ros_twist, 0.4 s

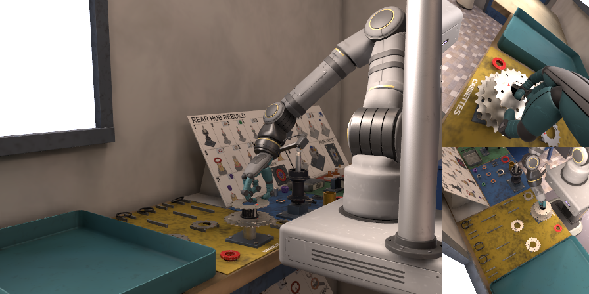R 312 52 886, -16 1 -99, 25 97 -3, 11, tips 14 23 90, 14 55 92, 5 38 53. Camera -255 859 1147, 64 -76 -13, -77 -64 -1

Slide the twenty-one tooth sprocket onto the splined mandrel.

twist: {linear: {x: 0.000, y: 0.002, z: -0.017}, angular: {x: -0.05, y: -0.01, z: 0.00}}
gripper: {position: 0.000}
thumb: {thumb_x: 0.000, thumb_y: -0.002, thumb_z: 0.003}
index: {index_x: 0.000, index_y: 0.000, index_z: 0.000}
middle: {middle_x: 0.000, middle_y: 0.000, middle_z: 0.000}
